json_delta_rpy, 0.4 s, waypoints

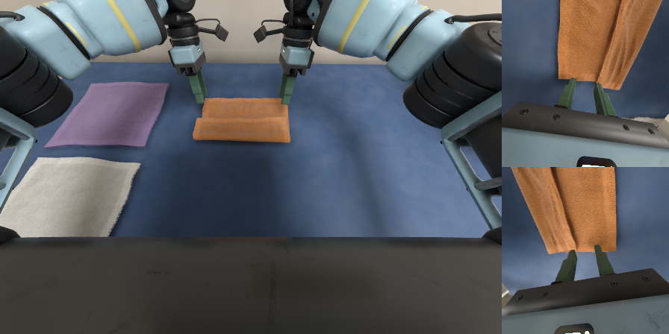R 618 -95 57, -26 7 -96, 97 2 -26, 34. L 622 141 58, -26 -7 -96, -97 0 26, 34. Base. Head 0 61. Camera 213 0 375, 48 0 -87, 0 -100 0

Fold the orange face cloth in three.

{"right": {"position": {"x": 40.9, "y": 1.4, "z": -3.4}, "rotation": {"roll": -3.2, "pitch": -10.6, "yaw": 0.8}, "grip": 0.36}, "left": {"position": {"x": 38.1, "y": -4.1, "z": -3.9}, "rotation": {"roll": 3.3, "pitch": -10.5, "yaw": -0.3}, "grip": 0.36}}
